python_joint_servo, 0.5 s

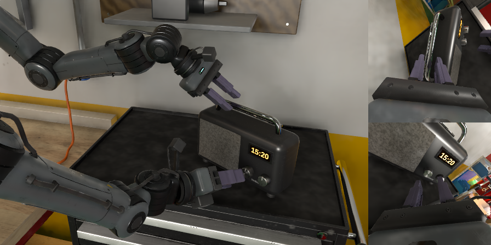R joints 61 28 -116 68 35 -19 -142, 694 -110 64, 89 40 -22, 43 -57 70, 38. L joints 36 -1 -31 79 5 -66 143, 718 26 198, 75 -11 -66, -62 -46 -63, 27. Torso joints 608. Base. Camera 492 -721 523, 14 88 -45, 99 -15 1
right.servo_j([1.065, 0.488, -2.016, 1.179, 0.615, -0.332, -2.486])
right.gripper.move(0.038)
left.servo_j([0.634, -0.021, -0.537, 1.377, 0.080, -1.145, 2.497])
left.gripper.move(0.027)
torso.move(0.608)
base.move(0.000, 0.000, 0.000)

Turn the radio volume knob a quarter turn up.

right.servo_j([1.062, 0.453, -2.004, 1.127, 0.592, -0.321, -2.468])
left.servo_j([0.653, -0.037, -0.530, 1.304, 0.078, -1.097, 2.493])
